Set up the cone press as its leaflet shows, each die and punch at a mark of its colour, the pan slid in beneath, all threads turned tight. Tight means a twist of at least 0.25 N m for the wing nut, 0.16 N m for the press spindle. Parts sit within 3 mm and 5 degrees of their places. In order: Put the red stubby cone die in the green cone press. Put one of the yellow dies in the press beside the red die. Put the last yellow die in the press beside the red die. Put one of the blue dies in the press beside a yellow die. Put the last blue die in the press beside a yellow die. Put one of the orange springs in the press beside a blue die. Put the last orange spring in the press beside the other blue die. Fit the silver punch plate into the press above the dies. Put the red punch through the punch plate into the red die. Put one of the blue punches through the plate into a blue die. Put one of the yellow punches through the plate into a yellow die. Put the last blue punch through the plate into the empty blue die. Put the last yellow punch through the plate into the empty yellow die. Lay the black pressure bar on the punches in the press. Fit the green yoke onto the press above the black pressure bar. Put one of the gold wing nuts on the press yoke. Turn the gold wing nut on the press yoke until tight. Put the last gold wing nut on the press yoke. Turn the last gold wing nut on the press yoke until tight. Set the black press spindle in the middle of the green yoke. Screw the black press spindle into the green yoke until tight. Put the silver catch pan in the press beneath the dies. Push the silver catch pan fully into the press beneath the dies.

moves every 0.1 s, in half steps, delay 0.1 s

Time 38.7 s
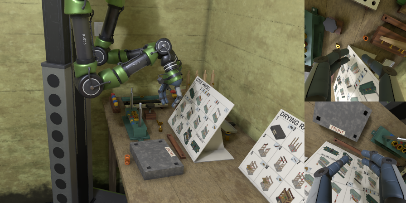C521 R525621558495600502425495566029t500476646i512523646m488522646e441596536 L535630640500600500587500549029t500524645i512477646m488477646e435591646

hold
hold
hold
hold
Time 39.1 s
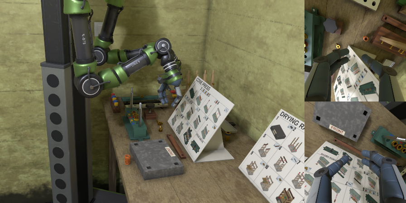C521 R526621558495600502425495566029t500476646i512523646m488522646e441596537 L535630640500600500587500549029t500524645i512477646m488477646e436591646

hold
hold
R498498499e503506502 Le503508499
Re508516503 L498498499e506518499
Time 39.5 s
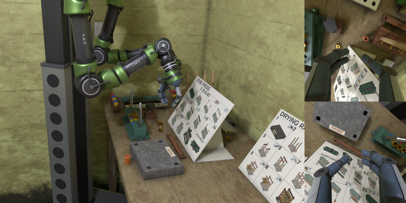C521 R525621558496600502425495566029t500476646i512523646m488522646e441596537 L535630640501600500587500549029t500524645i512477646m488477646e436591646

Re511526505 Le508530498
Re515536507 Le511540498
R497496501e519542508 Le514550497
Re522548510 Le517556496
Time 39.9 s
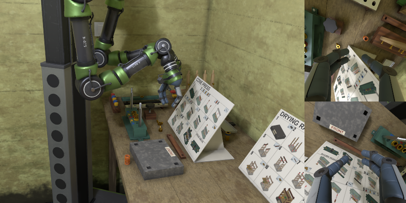C521 R526621558496600502425495566029t500476646i512523646m488522646e442599537 L535630640500600500587500549029t500524645i512477646m488477646e436594646

Re524548511 Le519558496
Re524546511 Le519556496
R498500499e522540510 Le519550496
Re519534508 Le517540496
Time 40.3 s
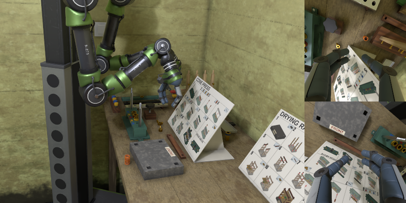C521 R525621558496600502425496566029t500476646i512523646m488522646e446606539 L535630640501600500587500549030t500524645i512477646m488477646e439603645

R498502499 L497500501
hold
L497500501
hold
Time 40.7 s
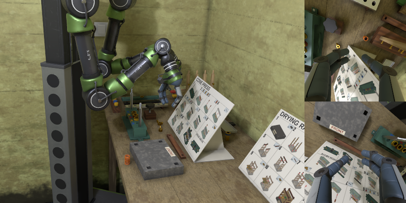C521 R526621558496600502425495566029t500476646i512523646m488522646e448610540 L535630640501600500587500549029t500524645i512477646m488477646e441608645

hold
L501488520500490500500t500506500i500493500m500493500
L504478545499478497500t500511500i500489500m500489500
R497498501 L508480586499458494500
L510490621498440492500
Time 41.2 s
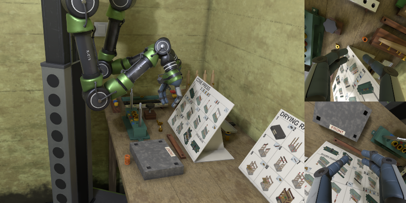C521 R526621558495600502425495566029t500476646i512523646m488522646e448610540 L535629643501600500585500553039t500529645i512472646m488472647e442608644

L511500645498428492500
L512506658498422492500
L516510663498422492500
L522514664499422490500
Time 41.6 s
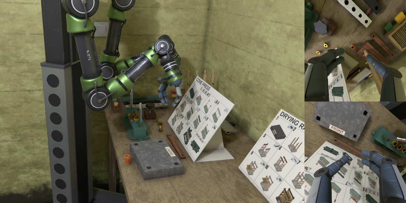C521 R525621558495600502425495566029t500476646i512523646m488522646e448610540 L538628663505600499562498578051t500535645i512466646m488466646e447609638

L534518660499424490500
L546524656501428491500
L560528646500434493500
L573534638500442493500
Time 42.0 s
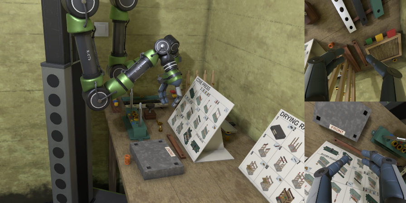C521 R526621558496600502425495566029t500476646i512523646m488522646e448610540 L543631687510599500526498596051t500535645i512466646m488466646e461611638

L588538626500448493500
L599544619502452494500
L608546613500456496500
L612548611500458496500
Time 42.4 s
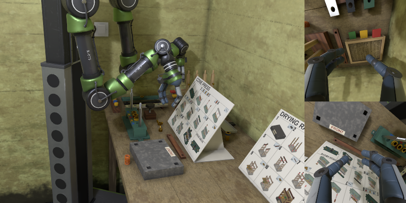C521 R526621558496600502425495566029t500476646i512523646m488522646e448610540 L556637708513599502496498600051t500535645i512466646m488466646e478610648

L613548609500460496500
L612548606502460494500
L608546601502462494500
L599546590502466494500
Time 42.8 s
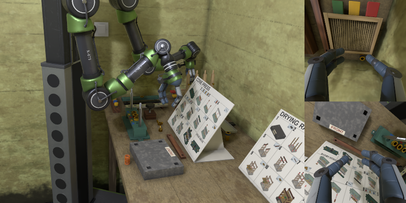C521 R526621559496600502425495566029t500476646i512523646m488522646e448610540 L573645725514599505474499597051t500535645i512466646m488466646e497604660

R497500498 L572550566500476496500
L543554537
L516542515501492498500
L505524503501496498500
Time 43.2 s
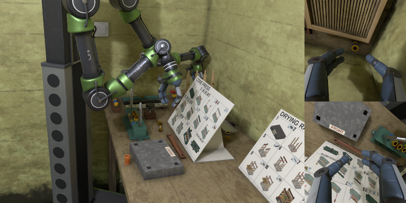C521 R526621559495600502425495566029t500476646i512523646m488522646e448611540 L586653738515599507460500592051t500535645i512466646m488466646e512594671

hold
hold
hold
hold
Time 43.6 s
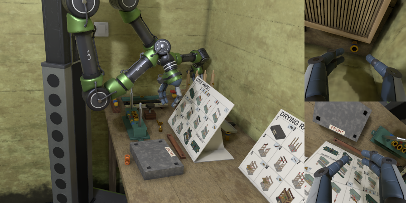C521 R525621558495600502425495566029t500476646i512523646m488522646e448611539 L587656738515599507459500591051t500535645i512466646m488466646e513593671

hold
L497498498
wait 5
L497496498
hold
hold
hold
L499520497t500496500i500504500m500504500
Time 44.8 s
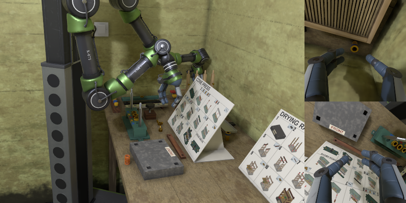C521 R526621558495600502425495566029t500476646i512523646m488522646e448611540 L587656738516599507459500591051t500535645i512466646m488466646e513593671

L502542497t500495500i500505500m500505500
L502556497
L501556498t500495500i500505500m500505500
L500540500t500495500i500505500m500505500
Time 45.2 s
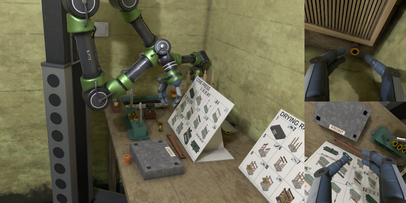C521 R525621558495600502425495566029t500476646i512523646m488522646e448611540 L587661738515599507459500591043t500531645i512470646m488470647e514592672

Lm500505500
Lt500495500i500505500m500505500
Lt500496500i500504500m500505500
L497498498t500496500i500504500m500505500
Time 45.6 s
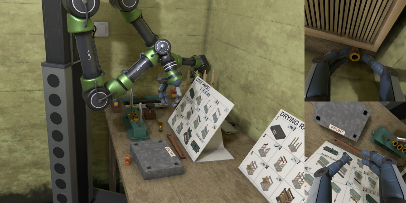C521 R526621559495600502425495566029t500476646i512523646m488522646e448611539 L588666738516599507459500591033t500526645i512475646m488475646e515591672

Lt500496500i500504500m500505500
Lt500496500i500504500m500505500
Lt500496500i500504500m500505500
Lt500496500i500504500m500505500
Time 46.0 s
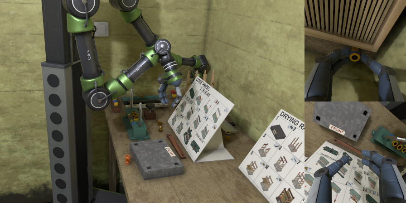C521 R526621558495600502425495566029t500476646i512523646m488522646e448611539 L588667738516599507459500591022t500520645i512480646m488482647e515591672

Lt500496500i500504500m500505500
Lt500501500i500504500m500501500
Lt500497499i500501499m500502499
Lt500491497i500505498m500506498
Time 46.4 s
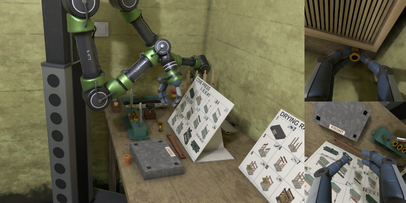C521 R526621558495600502425495566029t500476646i512523646m488522646e448611540 L588666738516599507459500591018t500519646i512483647m488484647e515591672

Lt500485494i500509496m500511496
Lt500484493i500511496m500512495
Lt500485494i500512496m500513495
L498492499
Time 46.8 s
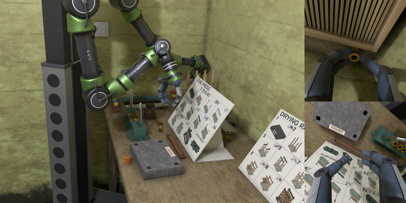C521 R526621558495600502425495566029t500476646i512523646m488522646e448611540 L588667738516599507459500591015t500516644i512483646m488485647e515591672

L498466499t500487495
L497434498
L493400493500502500500
L483380482
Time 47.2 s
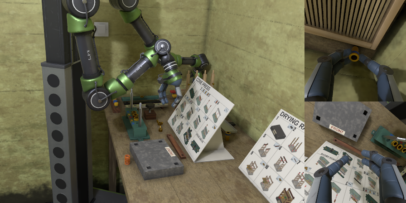C521 R526621559495600502425495566029t500476646i512523646m488522646e448611540 L588663738516599507459500591014t500516644i512484646m488485646e514592672

L462380452498506499500
L438394419498508499500
L417420389498512499500
L405446371500514500500
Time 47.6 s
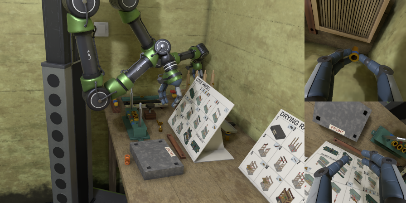C521 R526621559495600502425495566029t500476646i512523646m488522646e448611539 L583646733516598507461500592014t500516644i512484646m488485646e508597667

L397464362499514502500
L394474358499516502500
L394476358499516502500
L393478359499516502500
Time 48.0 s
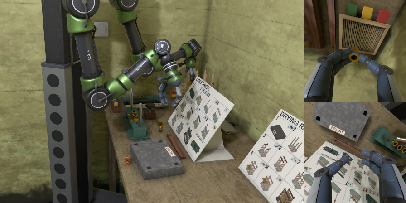C521 R525621558495600502425495566029t500476646i512523646m488522646e448611540 L569638712517598506467500595014t500516644i512484646m488485646e491607654

L396478363497514501500
L398480367497514501500
L399480365497514501500
L398480363499516502500
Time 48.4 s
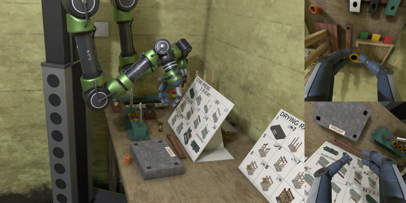C521 R525621558495600502425495566029t500476646i512523646m488522646e448611540 L553635691517598504475500597014t500516644i512484646m488485646e472611643

L397486357499524502500
L399494354499536502500
L403504351497550501500
L407512349497560501500
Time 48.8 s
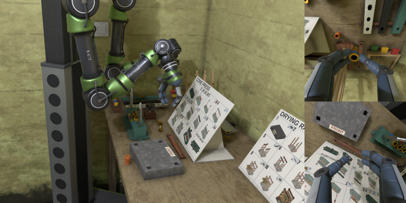C521 R526621558495600502425495566029t500476646i512523646m488522646e448610540 L538633669517598502486500599014t500516644i512484646m488485646e451610638

L409518350496568502500
L412520350496572502500
L412522352496572502500
L414522354496572500500
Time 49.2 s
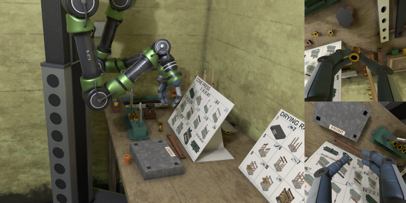C521 R525621558495600502425495566029t500476646i512523646m488522646e448610540 L524635646516599496520500598014t500516644i512484646m488485646e431604648

L416524355494572501500
L416522355494572501500
L417524353496572502500
L414524349496572502500
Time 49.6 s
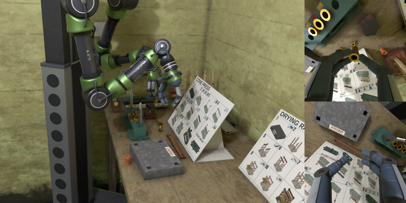C521 R525621558496600502425496566029t500476646i512523646m488522646e448610540 L510639621513599489559502581014t500516644i512484646m488485646e437600676

L414524349496572502500
L415524352496572502500
L427530377497560501500
L444540409499544502500
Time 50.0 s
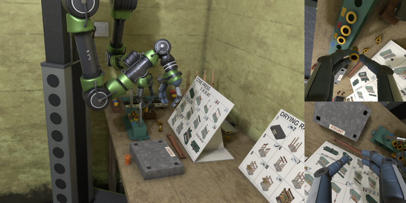C521 R526621558495600502425495566029t500476646i512523646m488522646e448610540 L497642598507599484584503554014t500516644i512484646m488485646e457603678

L465536447499526502500
L480524473t500488496i500513495m500514494
hold
L496504495
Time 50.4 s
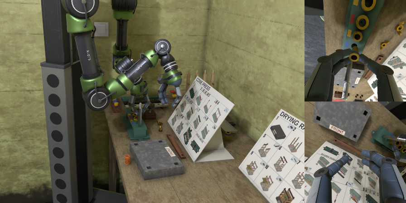C521 R525621558495600502425495566029t500476646i512523646m488522646e448610540 L492647589504599483591503541014t500516644i512484646m488485646e461605675

hold
L498500499
hold
Lt500486495i500511496m500512496
hold
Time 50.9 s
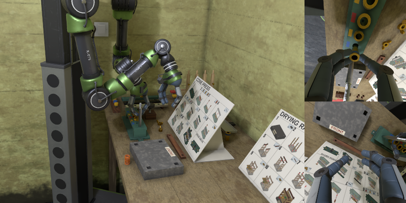C521 R525621558495600502425495566029t500476646i512523646m488522646e448610540 L492648589504598483591504540014t500517645i512484646m488486646e461605675

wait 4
L498500499
hold
hold
hold
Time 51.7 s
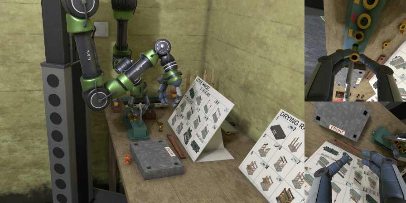C521 R525621558495600502425495566029t500476646i512523646m488522646e448610540 L492648589504598483591504540014t500517645i512484646m488486646e461605675

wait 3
L499502502
L499506502503500499500
L498510503504498500500
L496510502507498500500
L497512501
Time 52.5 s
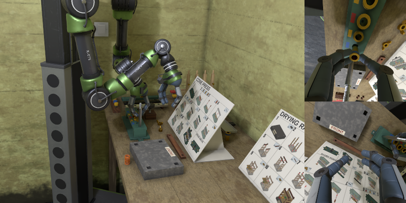C521 R525621558495600502425495566029t500476646i512523646m488522646e448610540 L492649589504599484591503540014t500517645i512484646m488486646e461605675

L497512501504500500500
L497514501
L497514501
L497514501
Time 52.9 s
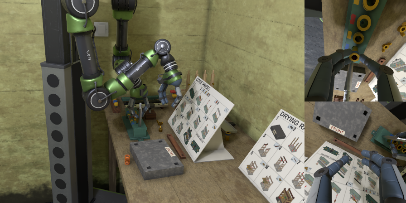C521 R526621558495600502425495566029t500476646i512523646m488522646e448610540 L492651589503599486591502541014t500517645i512484646m488486646e461605674

L497514501
L497514501
L497514501
L498514499
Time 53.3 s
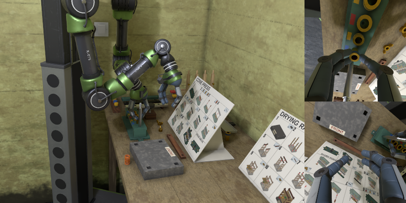C521 R525621558495600502425495566029t500476646i512523646m488522646e448610540 L491653589503599487591502541014t500517645i512484646m488486646e461605674

L498514499
L497514501
L497512501
L497512501
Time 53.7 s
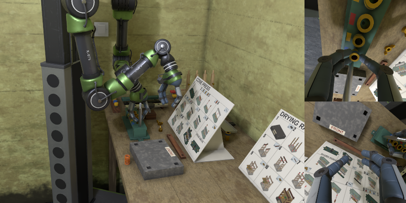C521 R525621558495600502425495566029t500476646i512523646m488522646e448610540 L491656589503599487591503541014t500517645i512484646m488486646e461605674

L497514501
L499512502
hold
hold
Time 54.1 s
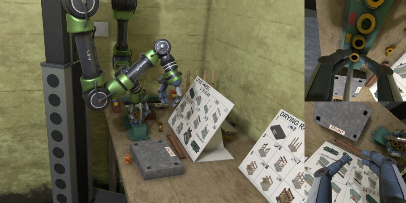C521 R526621558495600502425495566029t500476646i512523646m488522646e448610540 L491658589503599487591502541014t500517645i512484646m488486646e461605675

hold
R493516481499478497500 Lt500490496i500509497m500510496
R491534463499458494500 L497496501t500497499i500503499m500503499
R488546449498442492500 L497474501t500501500i500499500m500499500
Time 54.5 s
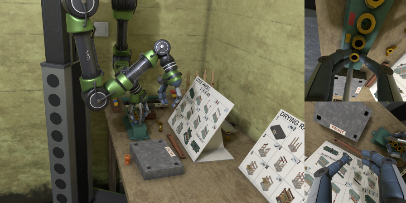C521 R525622557496600501422496562029t500476646i512523646m488522646e447611539 L491658589503599486591503541014t500517645i512484646m488486646e461605675

R486546448498442492500 L496446502503502499500t500502500i500498500m500498500
R488532464500458493500 L491404503506518499500t500503500i500497500m500497500
R493518478499476494500 L490374508508538498500t500503500i500496500m500496500
L521366516513560499500i500497500m500495500
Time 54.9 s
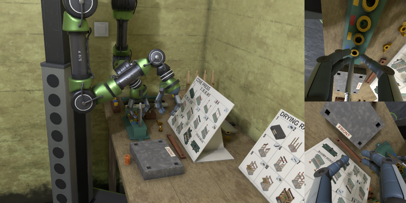C521 R524629550499600500407499538029t500476646i512523646m488522646e435611534 L491649589503599488593502537020t500520645i512482646m488483647e461605674

L563378524517572499500t500502500i500497500
L610408526517572499500
R497500501 L637438527514564497500t500501500
L633470522510550495500t500501500m500499500
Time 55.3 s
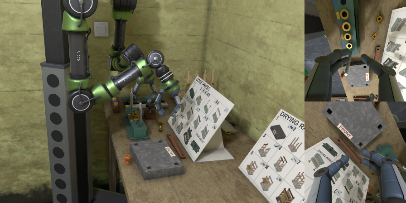C521 R524629549500600500406500535029t500476646i512523646m488522646e433611533 L500631593499600495600501502026t500522645i512479646m488479647e456606671

L611492520508536495500
L571502512
L538504508502510497500
hold
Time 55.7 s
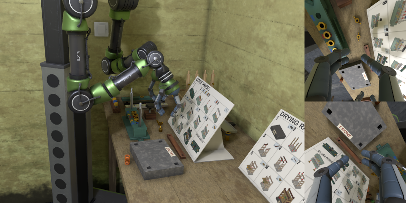C521 R524630549500600500406500535029t500476646i512523646m488522646e433611533 L517629595499600500599501483027t500523645i512478646m488478647e450608661

L503500502499502497500
hold
hold
R498500499 L498500499
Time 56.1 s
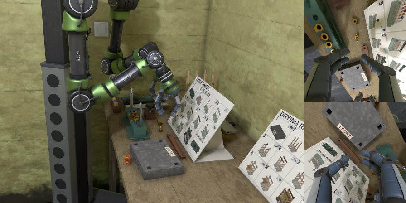C521 R523630549500600500407500535029t500476646i512523646m488522646e433611533 L518630596500600500598500482027t500523645i512478646m488478647e450608660

hold
Re496492500 L498502499e498492503
Re492482497 Le496480507
Re488470497 Le491468511
R497502501e484460495 Le490456512
R497502501e480454494 Le489448514
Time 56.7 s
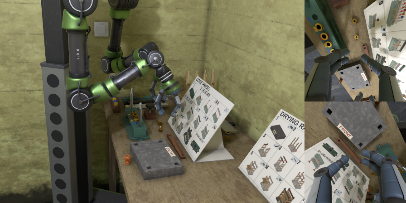C521 R524630549500600500406500535029t500476646i512523646m488522646e432609533 L518630595500600500598499482027t500523645i512478646m488478647e449606661

Re480448494 L497500501e487442516
Re480444494 Le489440514
Re482442495 Le489438514
Re484444495 Le490440512
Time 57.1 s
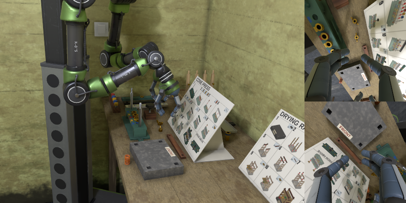C521 R524630549500600500406500535029t500476646i512523646m488522646e429602532 L518630596500600500598500482027t500523645i512478646m488478647e448598663

Re486446496 Le492444509
R498498499e488452497 L497498501e493450507
Re492460497 L497498501e496458507
Le497468505
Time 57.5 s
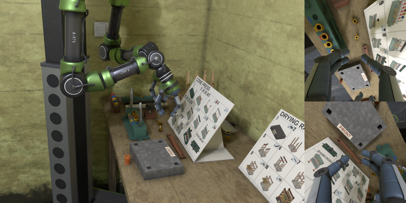C521 R523630549500600500407500535029t500476646i512523646m488522646e427593532 L518630596500600500598500482027t500523645i512478646m488478647e446589664

hold
hold
hold
hold
